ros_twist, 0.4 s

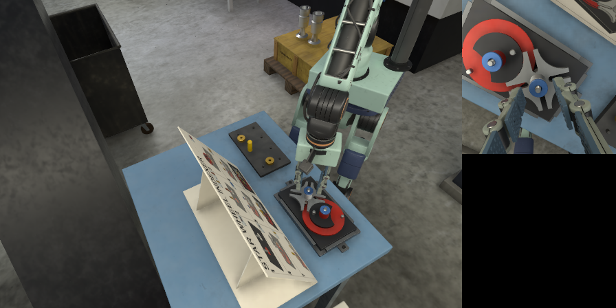R 489 103 975, 0 0 -100, 36 -93 0, 41. Base. Camera 961 246 1655, -49 -43 -76, -59 80 -7

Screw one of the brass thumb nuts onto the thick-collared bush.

twist: {linear: {x: -0.042, y: -0.130, z: 0.078}, angular: {x: -0.01, y: 0.01, z: 0.08}}
gripper: {position: 0.041}
cmd_vel: {linear: {x: 0.000, y: 0.000}, angular: {z: 0.000}}
